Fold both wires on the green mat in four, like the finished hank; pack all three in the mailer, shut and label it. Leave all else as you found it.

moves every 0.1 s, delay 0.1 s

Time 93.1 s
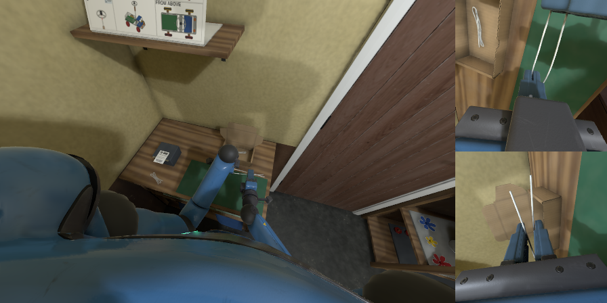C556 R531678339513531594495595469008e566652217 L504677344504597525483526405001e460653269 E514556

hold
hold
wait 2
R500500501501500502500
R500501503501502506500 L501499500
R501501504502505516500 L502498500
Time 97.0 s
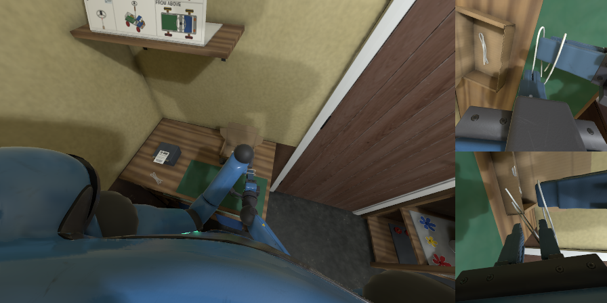C556 R530680337513531594507405530027e567652217 L518675342504597525483525405001e467651274 E514556

R501488483500499498500
R503487489
R503488496
R503492500
R502497501500500499531
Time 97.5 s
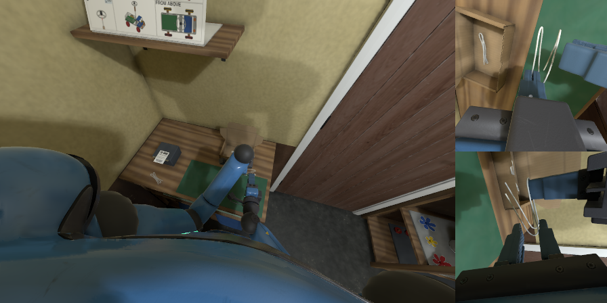C556 R530674331513531594505405531027e572650213 L518675343504597525483526405001e467651274 E514556

hold
R500499500500500500500
hold
hold
hold
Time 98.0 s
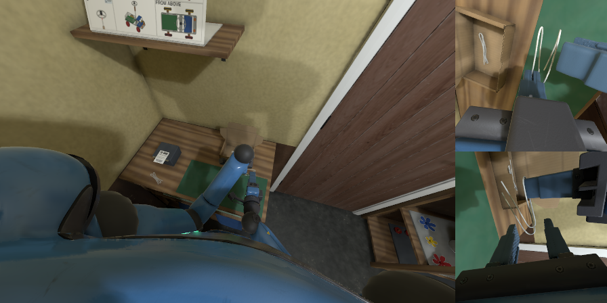C556 R531673331513531594504405531049e572650212 L518675342504597525483526405001e467651274 E514556

hold
hold
R501501504
R502503509
R503505516
R504507521
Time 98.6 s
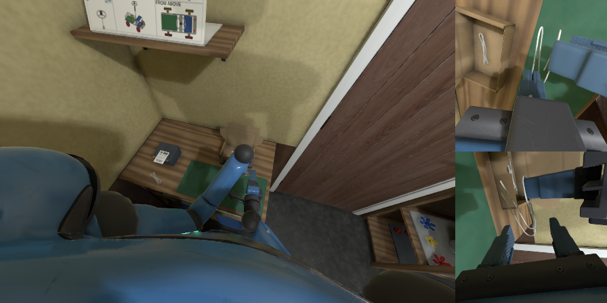C556 R531674333513531594504405531058e570651213 L518675343504597525483526405001e467651274 E514556

R504507520
R503505515
R502502508
hold
hold
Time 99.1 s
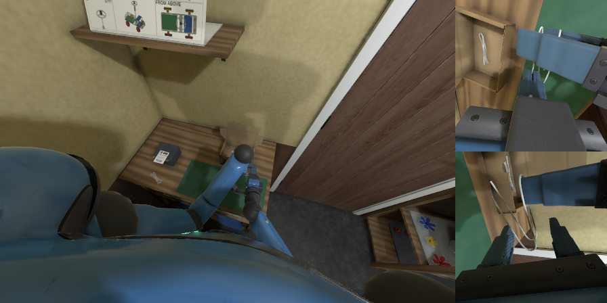C556 R533677342513531594504405531058e565652217 L519675342504597525483526405001e467651274 E514556

R499500500500500500460
R499500500500500500460
R500500500500500500460
hold
R500500500500500500460
